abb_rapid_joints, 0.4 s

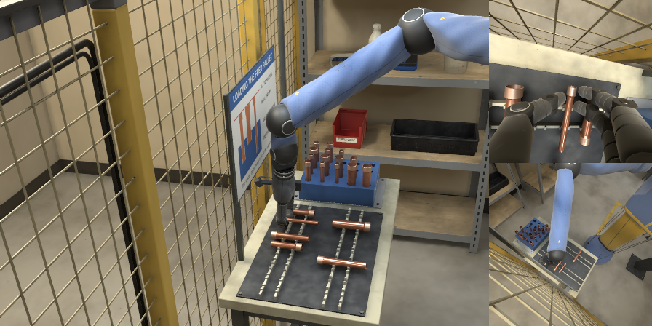R joints 90 25 -118 78 -65 -8 -149, 909 -226 27, 15 -18 -97, 38 -90 22, 17, tips 0 -20 177, 15 23 178, -15 17 178. Torso joints 834. Base. Camera 140 1022 976, 52 -72 -46, -83 -55 -7
MoveAbsJ [90.0,24.9,-118.3,78.1,-65.3,-8.0,-148.6], vmax, fine, tool0;
g_MoveTo 17.3;
Set_thumb [0.0,-19.8,176.6];
Set_index [15.2,23.1,177.7];
Set_middle [-15.2,16.9,178.4];
Set_torso [834.0];
Set_base [0.0,0.0,0.0];

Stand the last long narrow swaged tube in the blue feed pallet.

g_MoveTo 0.0;
Set_thumb [0.0,-14.7,175.4];
Set_index [15.2,17.7,177.8];
Set_middle [-15.2,11.2,177.5];
